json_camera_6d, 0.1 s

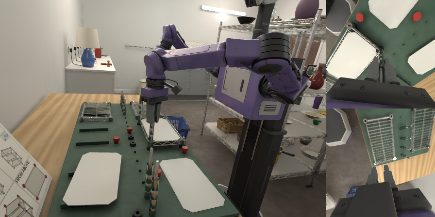R -24 -235 1148, -29 92 25, -91 -19 -35, 20. L -39 40 727, -9 95 31, -69 17 -71, 16. Base. Camera 407, 10 -94 -32
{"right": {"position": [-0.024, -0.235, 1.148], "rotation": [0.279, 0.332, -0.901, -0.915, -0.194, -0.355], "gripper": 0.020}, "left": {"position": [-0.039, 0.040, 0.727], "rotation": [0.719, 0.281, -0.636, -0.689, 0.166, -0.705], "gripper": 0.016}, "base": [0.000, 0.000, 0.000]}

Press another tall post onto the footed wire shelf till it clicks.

{"right": {"position": [-0.024, -0.235, 1.148], "rotation": [0.279, 0.332, -0.901, -0.915, -0.194, -0.355], "gripper": 0.020}, "left": {"position": [-0.039, 0.041, 0.727], "rotation": [0.718, 0.282, -0.636, -0.689, 0.166, -0.705], "gripper": 0.000}, "base": [0.000, 0.000, 0.000]}
